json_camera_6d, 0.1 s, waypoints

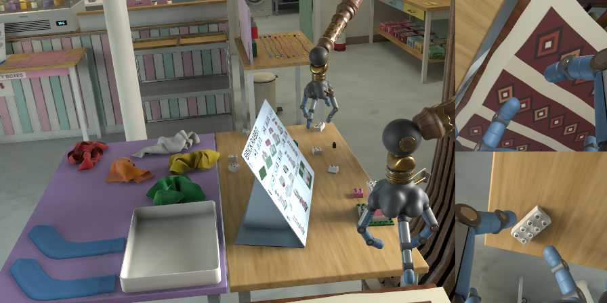R 408 -148 2347, 8 91 41, -89 -12 44, 61, tips 0 -40 179, 146 0 157, 0 40 179, -146 0 158. L 401 226 1260, 8 91 41, 99 -4 -12, 53, tips 0 36 166, 146 0 158, 0 -36 166, -146 0 158. Base. Camera 909, -8 -91 -41
{"right": {"position": [0.408, -0.148, 2.347], "rotation": [-0.443, 0.399, -0.803, -0.893, -0.115, 0.435], "gripper": 0.061, "thumb": [0.000, -0.040, 0.179], "index": [0.146, 0.000, 0.157], "middle": [0.000, 0.040, 0.179], "ring": [-0.146, 0.000, 0.158]}, "left": {"position": [0.401, 0.226, 1.260], "rotation": [0.093, -0.415, 0.905, 0.992, -0.036, -0.119], "gripper": 0.053, "thumb": [0.000, 0.036, 0.166], "index": [0.146, 0.000, 0.158], "middle": [0.000, -0.036, 0.166], "ring": [-0.146, 0.000, 0.158]}, "base": [0.000, 0.000, 0.000]}

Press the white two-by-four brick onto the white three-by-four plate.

{"right": {"position": [0.409, -0.135, 2.353], "rotation": [-0.444, 0.393, -0.806, -0.893, -0.112, 0.437], "gripper": 0.051, "thumb": [0.000, -0.036, 0.179], "index": [0.146, 0.000, 0.157], "middle": [0.000, 0.036, 0.179], "ring": [-0.146, 0.000, 0.157]}, "left": {"position": [0.402, 0.227, 1.260], "rotation": [0.093, -0.416, 0.905, 0.992, -0.036, -0.119], "gripper": 0.053, "thumb": [0.000, 0.036, 0.166], "index": [0.146, 0.000, 0.158], "middle": [0.000, -0.036, 0.166], "ring": [-0.146, 0.000, 0.158]}, "base": [0.000, 0.000, 0.000]}
